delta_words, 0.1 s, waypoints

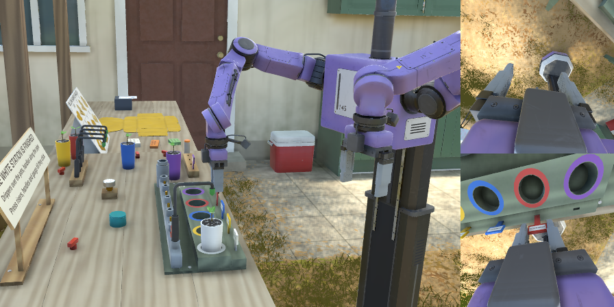R -27 530 1467, 2 100 1, -18 0 98, 39. L 299 367 1048, 0 100 0, -51 0 86, 94. Base. Camera 626, 1 28 96, 100 -2 0

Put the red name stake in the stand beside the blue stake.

R down 13 close 4 L left 1
